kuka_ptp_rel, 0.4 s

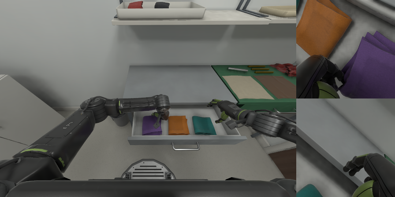R joints 48 100 -76 130 23 -26 68, 391 -368 804, 25 4 -97, 96 14 25, 80, tips 15 0 124, 24 94 125, 7 94 125, -10 40 66, -22 39 60. L joints 64 4 -89 87 50 -80 -24, 433 -53 697, 40 50 -77, 10 81 57, 17, tips 15 -24 125, 15 -69 125, 6 -43 72, -10 -40 66, -22 -39 60. Torso joints 315. Base. Head 0 50. Camera 98 -3 1279, 64 0 -76, 0 -100 0

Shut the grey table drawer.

R: GRIP(79.3)
L: PTP_REL {A1 0.00, A2 -1.43, A3 0.06, A4 -1.55, A5 0.00, A6 0.02, A7 -0.13}
L: SET_middle({middle_x -0.3, middle_y 0.1, middle_z 1.0})
